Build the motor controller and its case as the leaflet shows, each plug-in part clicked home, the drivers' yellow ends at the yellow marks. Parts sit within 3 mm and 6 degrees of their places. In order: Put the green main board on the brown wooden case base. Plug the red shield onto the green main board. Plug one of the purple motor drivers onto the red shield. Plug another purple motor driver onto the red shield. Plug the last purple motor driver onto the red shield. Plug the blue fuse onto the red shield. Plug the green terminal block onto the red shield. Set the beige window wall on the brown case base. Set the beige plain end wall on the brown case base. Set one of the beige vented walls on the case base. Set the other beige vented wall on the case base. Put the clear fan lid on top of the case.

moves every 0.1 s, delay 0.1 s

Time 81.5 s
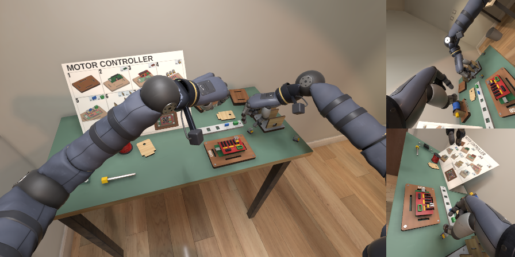C545 R551620373490599503409489540012t515528624i515566626m506543574r490540566l478539560e611587295 L514584357518581556414540468005t515468624i515438626m506456574r490460566l479461560e421592294 E486546

R508501509500518498500 L487489507497498482500
R507502508499517498500 L486492508497498482500
R507503508499517498500 L487494508497499481500
R507505509500518498500 L487498508496498481500e490513487
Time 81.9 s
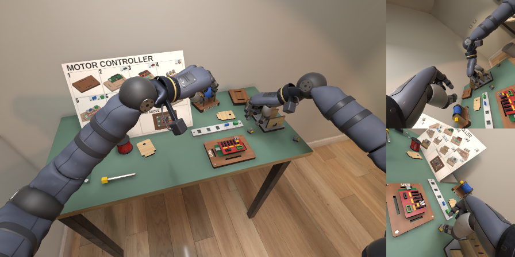C545 R555620377493600504423492563012t515528624i515566626m506543574r490540566l478539560e613586292 L509579360539576552429561464005t515468624i515438626m506456574r490460566l479461560e417598289 E486546

R507508508500517498500 L487502508496498482500e486508488
R505512506500512499500 L488506507497499484500e488510487
R503513504500507499500 L491508505498499487500
R501509501 L495506503499499493500
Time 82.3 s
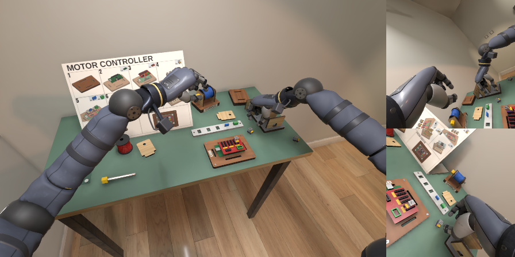C545 R557624380496600505437493577012t515528624i515566626m506543574r490540566l478539560e614586291 L505580363555568549446574459005t515468624i515438626m506456574r490460566l479461560e412603283 E486546

hold
hold
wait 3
R500500500
R499499499
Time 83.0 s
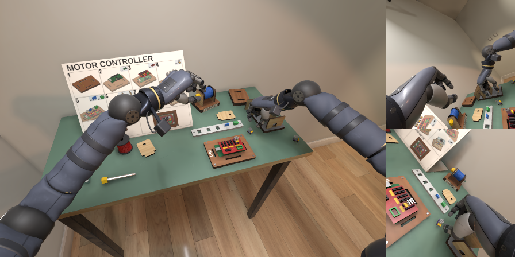C545 R558626380497600505439494579012t515528624i515566626m506543574r490540566l478539560e614587291 L504581364558565549451576458005t515468624i515438626m506456574r490460566l479461560e412605281 E486546

R499498499 L500499498
hold
hold
hold
R498510500500501501500
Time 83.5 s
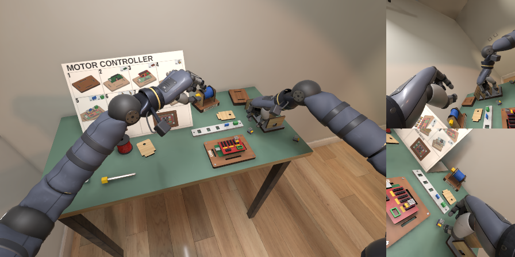C545 R557625380497600505439494579012t515528624i515566626m506543574r490540566l478539560e614587291 L504581363558564549451576458005t515468624i515438626m506456574r490460566l479461560e412605281 E486546

R497519501500502501500 L500500500
R497521501
R499516501t500504500i501495500
R499510500t500505500i501494500
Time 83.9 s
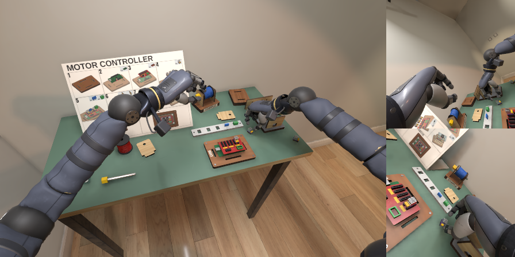C545 R556632381496600505440494580012t515528624i515566626m506543574r490540566l478539560e613589291 L504581363558565549451576458005t515468624i515438626m506456574r490460566l479461560e412605281 E486546

R500505500i501494500
R500502500t500504500i500494500
Rt500504500i500494500
hold
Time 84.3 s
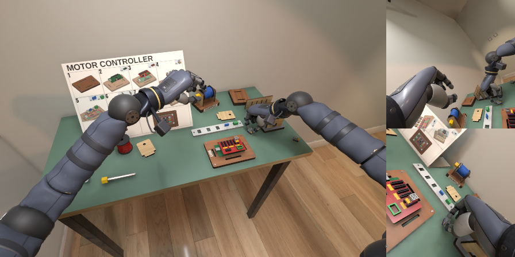C545 R556635381496600505440494580004t515532624i516559626m506543574r490540566l478539560e612590291 L504581363558565549451576458005t515468624i515438626m506456574r490460566l479461560e412605281 E486546

Rt500502499i501496498
Rt500506498i501492497m500500498r500500498l501501499
Rt501511496i502488495m500500497r500500497l501500497
Rt501512496
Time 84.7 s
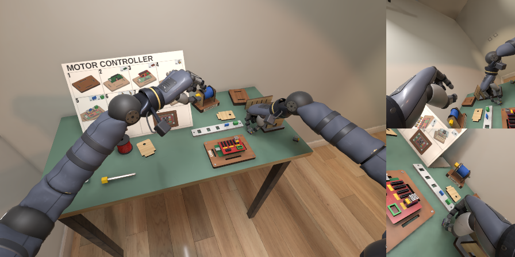C545 R556635381496600505440494580003t515532624i516557626m506544574r490540566l479539559e612590291 L504581363558565549451576458005t515468624i515438626m506456574r490460566l479461560e412605281 E486546

Rt501512496m500500497r500500497l501500497
R500498500m500500497r500500497l501501497
R500490500m500500497
R499479499t501511497m500500497r500500497l500500498
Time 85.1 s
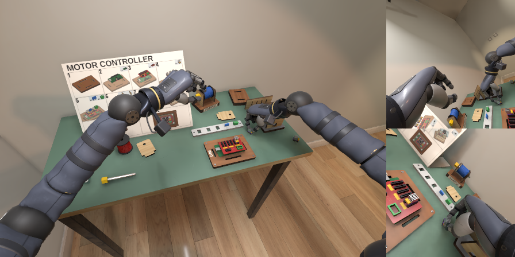C545 R556635381496600505440494580002t515533624i516556625m506544570r490540562l479539556e612590291 L504581363558565549451576458005t515468624i515438626m506456574r490460566l479461560e412605281 E486546

R493469495500503500500m500500497l500500498
R486463489500506499500m500500497r500501497l500500498
R478466482500510499500
R470474475500514499500m500500497r500501498l500501498
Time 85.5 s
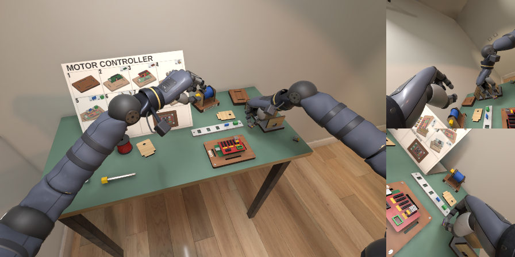C545 R553622378497600505444494582002t515533624i516556625m506544567r490540559l479540553e614587291 L504581363558565549451576458005t515468624i515438626m506456574r490460566l479461560e412605281 E486546

R465486471500516499500
R463497471500516500500
R467509475500514500500t502512497m500501498r500501499l500501499
R474518479500512499500
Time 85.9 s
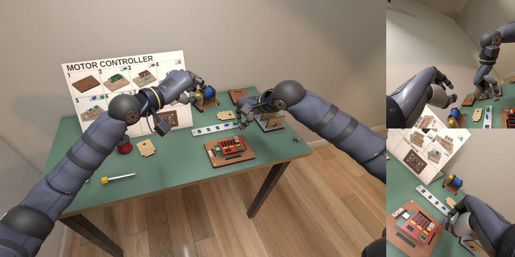C545 R539615367499600506464494593002t515533624i516556625m506544564r490541557l478541551e611589294 L504581363558565549451576458005t515468624i515438626m506456574r490460566l479461560e412605281 E486546

R485520488500507500500e491512501
R494519496500502500500r499502499
R500512499
hold
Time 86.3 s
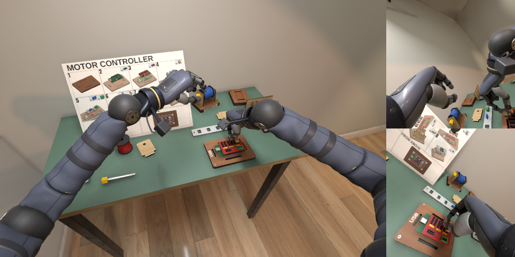C545 R532623361500600507474493596002t515533624i516556625m506545563r490542556l478541551e607595294 L504581363558565549451576458005t515468624i515438626m506456574r490460566l479461560e412605281 E486546

R500500500
hold
hold
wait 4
R500501500500501499500
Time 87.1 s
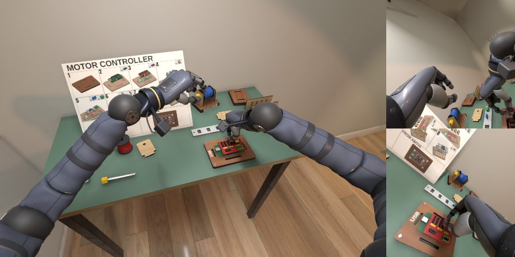C545 R532624361500600507474494596002t515533624i516556625m506545563r490543556l478542551e606595294 L504581363558565549451576458005t515468624i515438626m506456574r490460566l479461560e412605281 E486546

R500502500499501498500
R500504499
R500505499500500499500
hold
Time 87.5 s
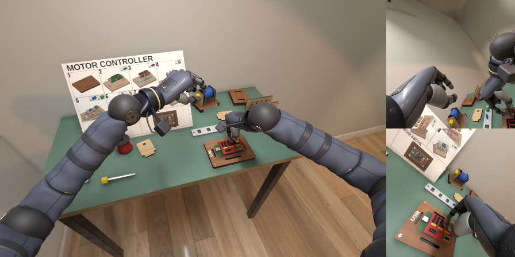C545 R532626361502600506475495597002t515534624i516556625m506545563r490543556l478542551e606596295 L504581363558565549451576458005t515468624i515438626m506456574r490460566l479461560e412605281 E486546

hold
hold
R501504500t501514495i502487495
R501505500t502520492i503481492l500500501
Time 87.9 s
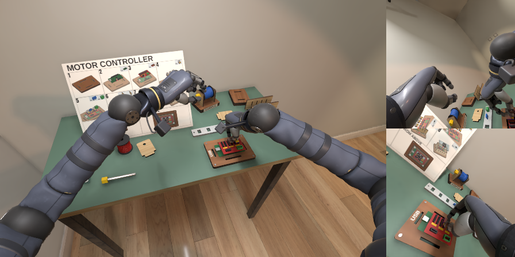C545 R532626361502600506475495597002t515534624i516557625m506545563r490543556l478542551e606596295 L504581363558565549451576458005t515468624i515438626m506456574r490460566l479461560e412605281 E486546

R501505500t502521492i504480492
hold
hold
R501507500t503528488i505473487l501500500
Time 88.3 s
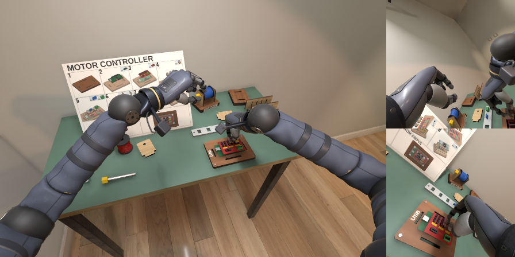C545 R532626361502600507475494597002t515534624i516556625m506545563r489543556l478542551e606596295 L504581363558564549451576458005t515468624i515438626m506456574r490460566l479461560e412605281 E486546

R501510499t504529487i506472486
R501513499t504530486
R501514499t504529487i506471485
R502513499
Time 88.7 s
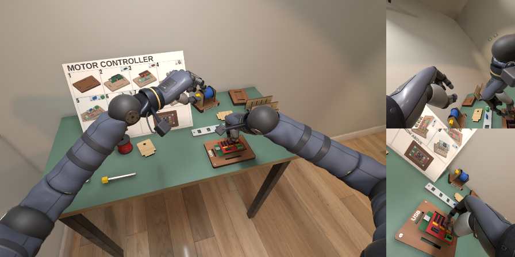C545 R532627362502600508475493597001t515535624i516557625m506545563r489543556l478542551e606596295 L504581363558564549451577458005t515468624i515438626m506456574r490460566l479461560e412605282 E486546

R502513499
hold
hold
hold
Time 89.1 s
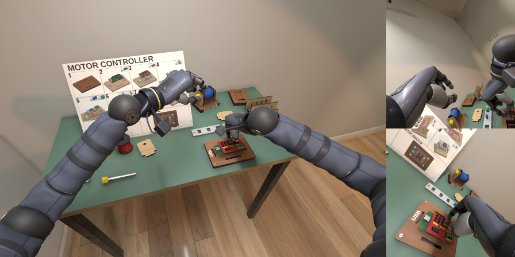C545 R532627362502600508475493597001t515535624i516556625m506545563r489543556l478542551e606597294 L504581363558564549451577458005t515468624i515438626m506456574r490460566l479461560e412605282 E486546

hold
R502512499
R503512498
hold
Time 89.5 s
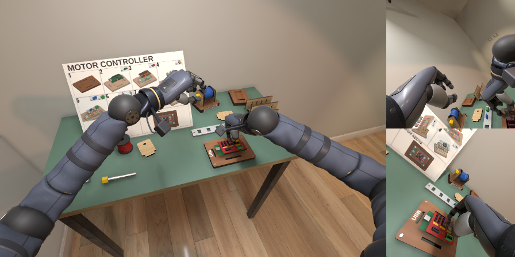C545 R532627361502600508475493597001t515535624i516556625m506545563r489543556l478542551e606597294 L504581363558564549451577458005t515468624i515438626m506456574r490460566l479461560e412605282 E486546

hold
R502510498
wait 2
R501504499t503523491i505474488
R500500500t502516495i503482493
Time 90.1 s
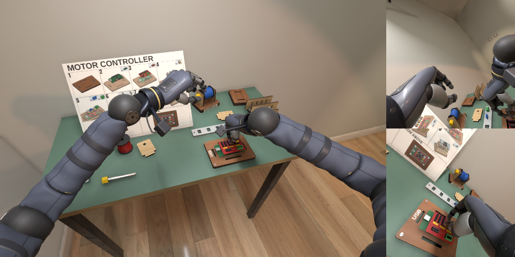C545 R532627361502600507475494597001t515535624i516557626m506545563r489543556l478542551e606596294 L504581363558564549451576458005t515468624i515438626m506456574r490460566l479461560e412605282 E486546

R500499500t501506498i501494498
R500499499t500500499i500501500
R500499499t500498500i500502500
Rt500497500i500503500
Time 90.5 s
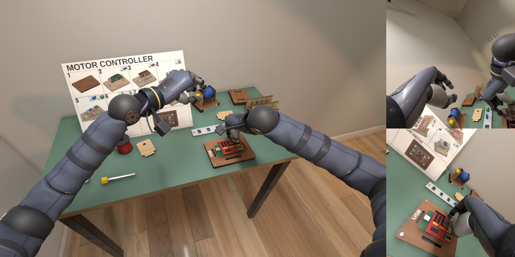C545 R532627360503600506475495597003t515534624i516559626m506545563r489543556l478542551e606596294 L504581363558565549451576458005t515468624i515438626m506456574r490460566l479461560e412605281 E486546

Rt500496500i499503500
Rt500496500i499506499m500499505r500498503l501498502
Rt500498500i499504499m500499504r501496505l501498505
R500498500m500499508r500499505l500499504
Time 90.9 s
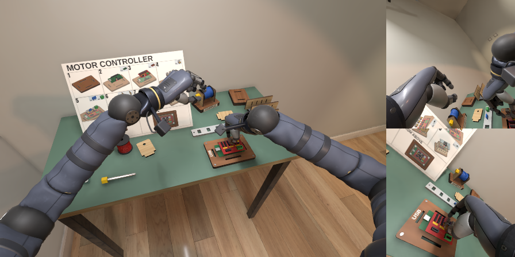C545 R532627360503600506475495597009t515530624i515563625m506544565r490542557l478541552e606596294 L504581363558565549451576458005t515468624i515438626m506456574r490460566l479461560e412605281 E486546

R501489500m500500504r500499503l500499503
R504480501500499500500t500498501i500501501m500501504r500500502l500500502
R520479503500494500500m500500502r500500502
R537482505500488501500m500500502r500500502l500500502
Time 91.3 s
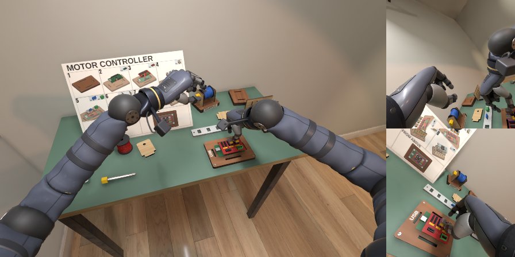C545 R533621361502600506473495596012t515528624i515566626m506544570r490540562l478539556e606595295 L504581363558565549451576458005t515468624i515438626m506456574r490460566l479461560e412605281 E486546

R549488505499484501500m500500502r500500502
R552492506499483501500m500500502r500500502l500500502
R552495507499482501500r500500502
R552498508500482501500m500500502r500500502l501500501
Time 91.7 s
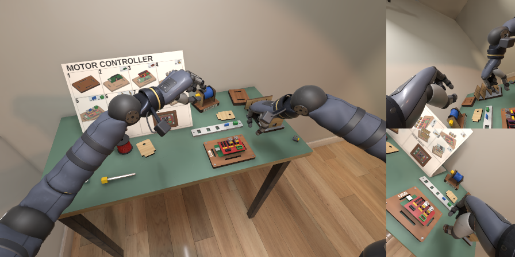C545 R554617363500600505451495587013t514527625i515566626m507544573r490541564l478539558e621579284 L504581363558565549451576458005t515468624i515438626m506456574r490460566l479461560e412605281 E486546

R553500508500483501500
R553501507500483502500
R552504507500482502500
R551506507499482501500
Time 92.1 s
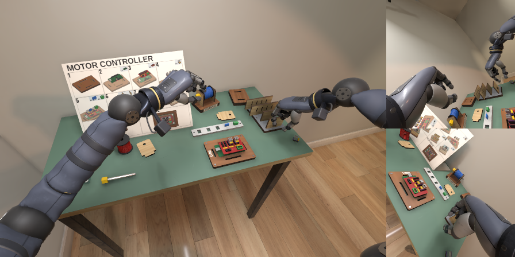C545 R577617366497600505430494572013t514527625i515566626m507544574r490540566l479539559e628566276 L504581363558564549451576458005t515468624i515438626m506456574r490460566l479461560e412605281 E486546

R548510507499483500500
R542514506500485500500
R527518503500490500500
R513519501500495500500
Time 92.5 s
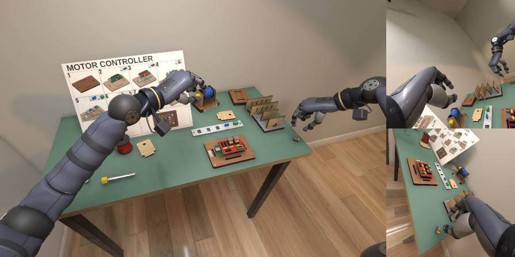C545 R597621369494600504416493554013t514527625i515566626m507544574r490540566l479539559e626571278 L504581363558565549451576458005t515468624i515438626m506456574r490460566l479461560e412605281 E486546

R505512500
R501504500
hold
hold
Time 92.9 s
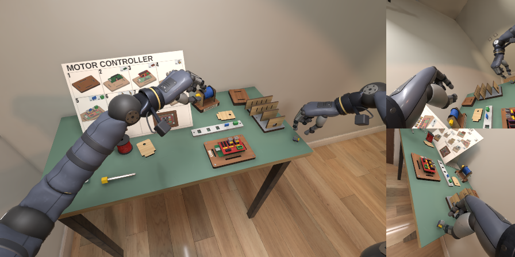C545 R599626369494600503414493551013t514527625i515566626m507544574r490540566l479539559e625575280 L504581363558565549451576458005t515468624i515438626m506456574r490460566l479461560e412605281 E486546

hold
R500509501500499500500
R499519501
R499521501500499499500
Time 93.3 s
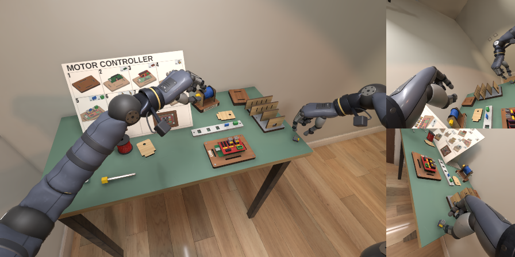C545 R599629370494600503414493551013t514527625i515566626m507544574r490540566l479539559e624576280 L504581363558564549451576458005t515468624i515438626m506456574r490460566l479461560e412605281 E486546

R500516501t501505500i501494500
R499510500500500500500t501506500i501493500
R499505500t500506500i500493500
R500501500t500505500i500493500
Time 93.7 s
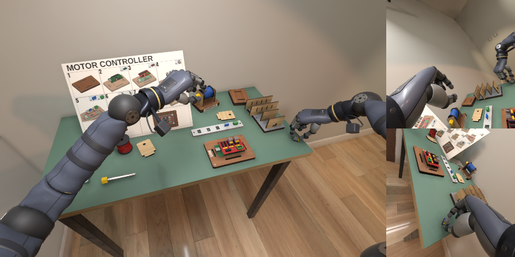C545 R599635370495600503414494550006t515532625i516561626m507544574r490540566l479539559e623579281 L504581363558565549451576458005t515468624i515438626m506456574r490460566l479461560e412605281 E486546

Rt500505500i500496500
Rt500506500i500498499
Rt500504499i501492498
Rt501508497i502488496m500500498r500500499l500500499
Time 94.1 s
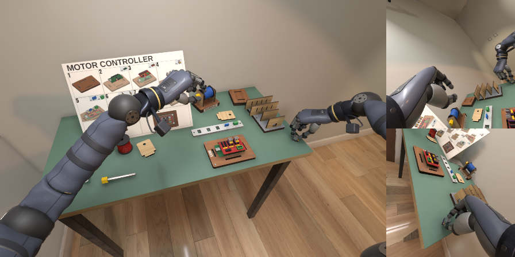C545 R599635370495600503414494550003t515534625i515559627m507544574r490540566l479539559e623580281 L504581363558565549451576458005t515468624i515438626m506456574r490460566l479461560e412605281 E486546

Rt501511496i503483495m500500497r500500497l500500497
Rt501513495m500500497
Rm500500497r500500497
Rt502516495i503484494m500500497r500500497l501501498
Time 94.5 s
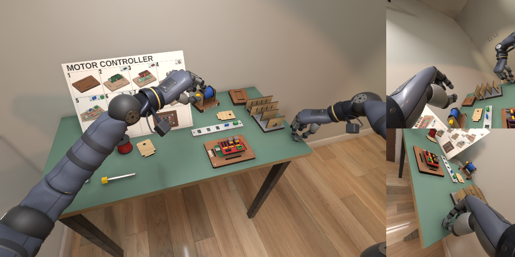C545 R599635370495600503414494550002t515534625i516556626m507544571r490540563l479539557e623580281 L504581363558565549451576458005t515468624i515438626m506456574r490460566l479461560e412605281 E486546

R500498500t503519493i503482492m500500497l501501498
R500495500i503481492m500500497r500500497l501501498
R500493500m500500497l500500498
R500493500m500500497r500501497l500500498
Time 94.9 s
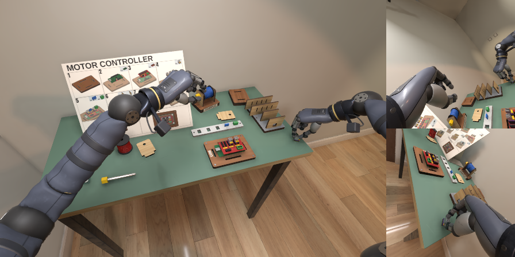C545 R599634370495600503414494550000t514534624i521556626m507544568r490540560l479540554e623579281 L504581363558565549451576458005t515468624i515438626m506456574r490460566l479461560e412605281 E486546

hold
Rt506519494i495481492m500500497r500501498l500501498
Rt508519494r500501498
hold
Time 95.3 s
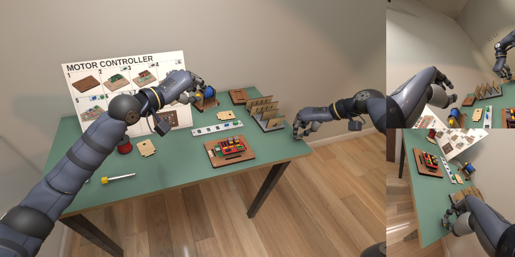C545 R599632370495600503414494550000t512535624i527553626m507544564r490541557l479541552e623578281 L504581363558565549451576458005t515468624i515438626m506456574r490460566l479461560e412605281 E486546

Rt510518494i492484492m500501499r499501499l500501499
R499502500t511517494i491485493r499501499
R500505500t510516494i493485493
R500507500t508516495i501487495e500499500
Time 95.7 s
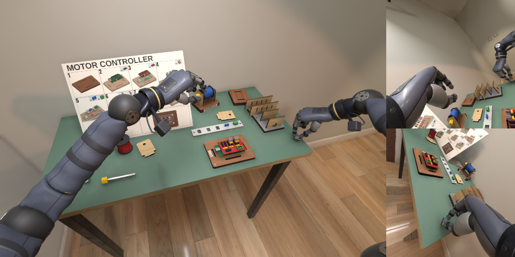C545 R599633370495600503414494550002t515533625i518555626m507545563r490542556l478542551e623579281 L504581363558565549451576458005t515468624i515438626m506456574r490460566l479461560e412605281 E486546

R500506500t501512496i502491497
Rt498501500i500501500
R500506499t497495501i500504501
Rt497493501i499505501
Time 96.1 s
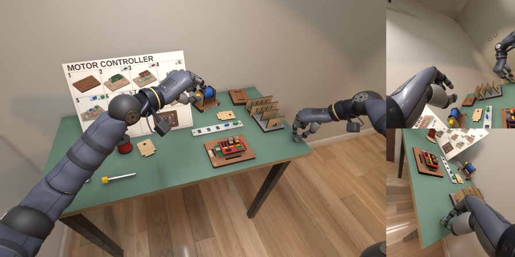C545 R599633370495600504414494550000t521537624i517553625m507545563r490543556l478542551e623578282 L504581363558564549451577458005t515468624i515438626m506456574r490460566l479461560e412605282 E486546

Rt498492501i500505500
R500506500t498491501i500506500
Rt496485501i499512500m500498503r500499504l500498503
Rt494486501i499510500m500499503l501497505
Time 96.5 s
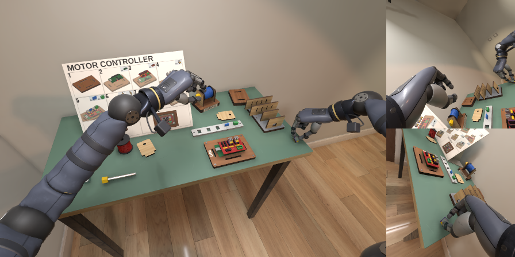C545 R599634370495600503414494550006t520531624i517559626m507545563r490542556l478542551e623578282 L504581363558564549451576458005t515468624i515438626m506456574r490460566l479461560e412605282 E486546

Rt493489500m500499507r500498507l500499503
Rt495498500i499502500r500500504l501499505
Rt499505500m500500506r500500504
R500497499t501507500m500500505r500500502l501499504
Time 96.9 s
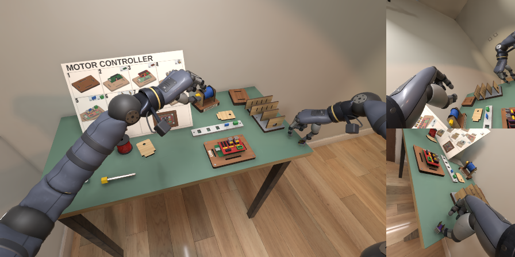C545 R599635370495600503414494550022t513519625i515568626m507543570r490541563l478540556e623579281 L504581363558565549451576458005t515468624i515438626m506456574r490460566l479461560e412605281 E486546

R500497500r500500502
R500498500r500500502
Rl500500501
Rr500499501
hold
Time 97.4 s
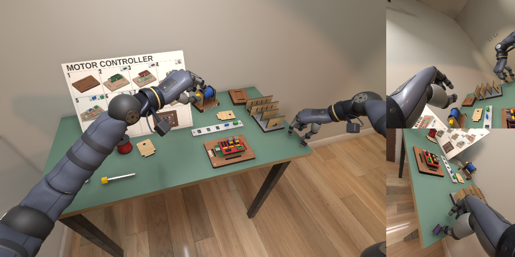C545 R599634370495600503414494550015t515526625i515568626m507543574r490541566l478539560e623578281 L504581363558565549451576458005t515468624i515438626m506456574r490460566l479461560e412605281 E486546

R500498500
R500491500501500499500
R500483499503501498500t500498500i500502500
R499485496507502495500
R498491493511502491500
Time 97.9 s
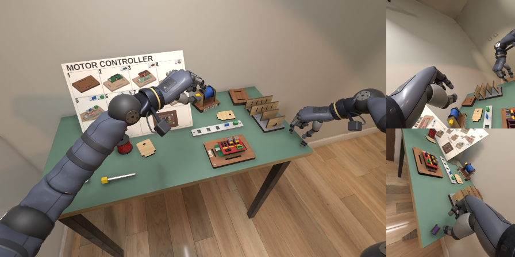C545 R599631370496600505414494551016t515525625i515569626m507543574r490540566l478539560e624576280 L504581363558565549451576458005t515468624i515438626m506456574r490460566l479461560e412605281 E486546

R498496492513503489500
R497498492514503489500
R497499492514503489500
R498500492514503489500
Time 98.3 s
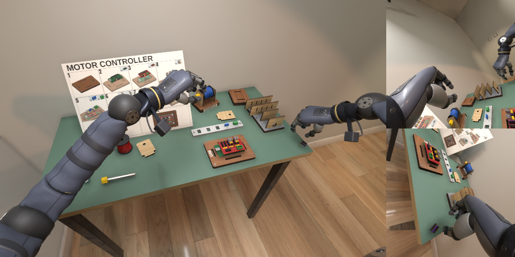C545 R599628367512596523416498553018t514524625i515570626m507543574r490540566l478539560e630560272 L504581363558565549451576458005t515468624i515438626m506456574r490460566l479461560e412605281 E486546

R499500494511502491500
R498500496508501494500
R499501497507502495500e498485500
R499501497507502495500
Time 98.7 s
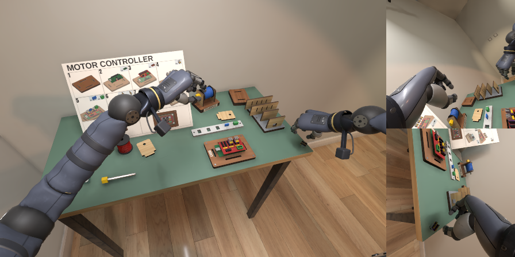C545 R599628365525590537417501556018t514524625i515570626m507543574r490540566l478539560e630544270 L504581363558564549451576458005t515468624i515438626m506456574r490460566l479461560e412605281 E486546

R499500495506501496500
R498500495506501495500
R498501496507501494500
R498501497508501494500
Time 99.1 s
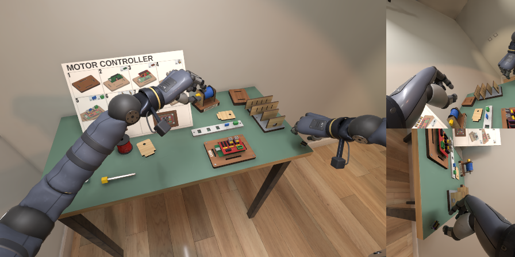C545 R599628363533583545418501558018t514524625i515570626m507543574r490540566l478539560e630544268 L504581363558564549451576458005t515468624i515438626m506456574r490460566l479461560e412605281 E486546

R499502497509502493500
R498503496510502491500
R498503495512503490500
R498503494514503490500
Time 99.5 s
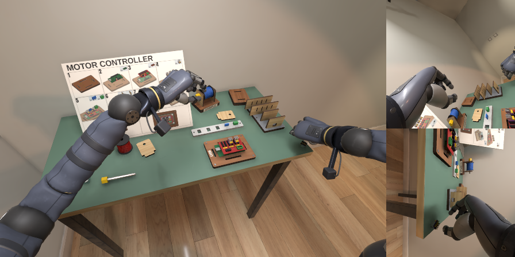C545 R598628362543572555420502560018t514524625i515570626m507543574r490540566l478539560e632549265 L504581363558565549451576458005t515468624i515438626m506456574r490460566l479461560e412605281 E486546

R498503494514502489500
R498504494514503489500
R498505494515503488500
R497506494515503488500
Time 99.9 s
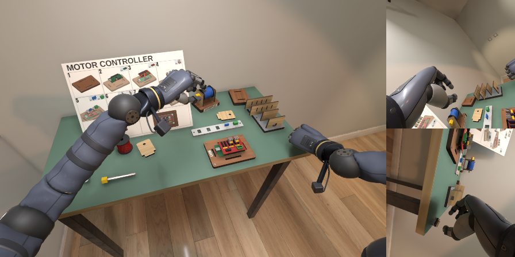C545 R598629360556552565423502564018t514524625i515570626m507543574r490540566l478539560e631553266 L504581363558565549451576458005t515468624i515438626m506456574r490460566l479461560e412605281 E486546

R498507494514503489500
R499509494514503489500
R499511494513503489500
R499514495511502490500
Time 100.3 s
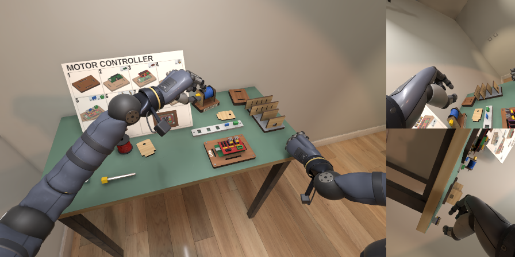C545 R597631358565526571426500568018t514524625i515570626m507543574r490540566l478539560e630562271 L504581363558565549451576458005t515468624i515438626m506456574r490460566l479461560e412605281 E486546

R500514496508502493500
R500508498504501497500
hold
hold
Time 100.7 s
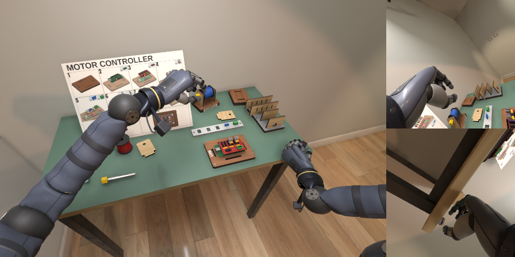C545 R597636356569511572428499569018t514524625i515570626m507543574r490540566l478539560e628570274 L504581363558565549451576458005t515468624i515438626m506456574r490460566l479461560e412605281 E486546

hold
hold
R505504505
R510508510500500499500
R511508512
